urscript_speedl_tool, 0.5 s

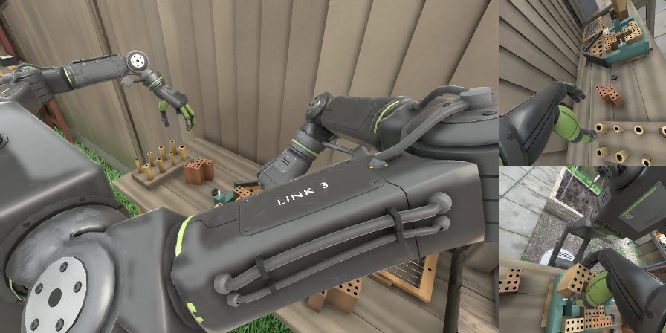R 66 390 353, 0 100 0, -85 0 -52, 53, tips 15 12 124, 24 80 126, 7 80 125, -10 42 56, -22 42 51. L -249 399 767, 0 100 0, -98 0 21, 70, tips 15 -5 124, 24 -89 125, 6 -89 125, -10 -40 66, -22 -39 59. Base. Camera 593, 1 60 80, 100 -1 0

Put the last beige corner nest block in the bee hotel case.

speedl(in_tool([-0.076, 0.030, 0.047, 0.00, 0.00, -0.60]), a=5) # right
rq_move(153) # right
set_thumb([0.000, 0.000, 0.000]) # right
set_index([0.000, 0.000, 0.000]) # right
set_middle([0.000, 0.000, 0.000]) # right
set_ring([0.000, 0.000, 0.000]) # right
set_little([0.000, 0.000, 0.000]) # right
speedl(in_tool([-0.001, 0.001, 0.000, 0.00, 0.00, 0.00]), a=5) # left
rq_move(71) # left
set_thumb([0.000, 0.000, 0.000]) # left
set_index([0.000, 0.000, 0.000]) # left
set_middle([0.000, 0.000, 0.000]) # left
set_ring([0.000, 0.000, 0.000]) # left
set_little([0.000, 0.000, 0.000]) # left
set_base([0.000, 0.000, 0.000])
